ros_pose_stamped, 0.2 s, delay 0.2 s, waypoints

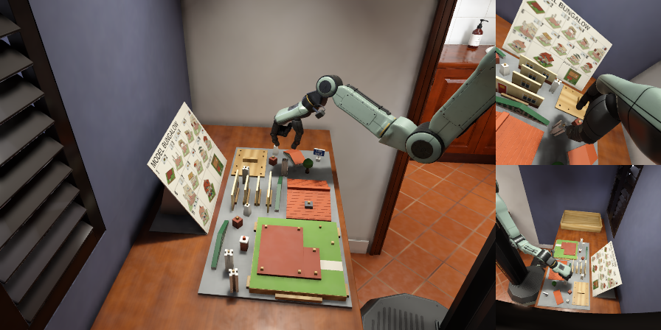R 649 -157 153, 4 1 -100, 100 5 4, 26, tips 20 24 149, 20 85 150, 8 52 90, -13 48 80. Base. Camera 419 915 809, 27 -78 -57, -95 -32 -1
pose: {position: {x: 0.6495, y: -0.1570, z: 0.1531}, orientation: {x: 0.690, y: 0.724, z: 0.015, w: 0.011}}
gripper: {position: 0.0258}
thumb: {thumb_x: 0.0195, thumb_y: 0.0235, thumb_z: 0.1487}
index: {index_x: 0.0198, index_y: 0.0846, index_z: 0.1500}
middle: {middle_x: 0.0079, middle_y: 0.0522, middle_z: 0.0899}
ring: {ring_x: -0.0131, ring_y: 0.0484, ring_z: 0.0799}
base: {forward: 0.0000, left: 0.0000, turn_left: 0.000}

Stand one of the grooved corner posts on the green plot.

pose: {position: {x: 0.6445, y: -0.1584, z: 0.1276}, orientation: {x: 0.687, y: 0.726, z: 0.017, w: 0.013}}
gripper: {position: 0.0219}
thumb: {thumb_x: 0.0196, thumb_y: 0.0267, thumb_z: 0.1485}
index: {index_x: 0.0199, index_y: 0.0828, index_z: 0.1499}
middle: {middle_x: 0.0079, middle_y: 0.0521, middle_z: 0.0896}
ring: {ring_x: -0.0141, ring_y: 0.0484, ring_z: 0.0799}
base: {forward: 0.0006, left: 0.0000, turn_left: 0.000}
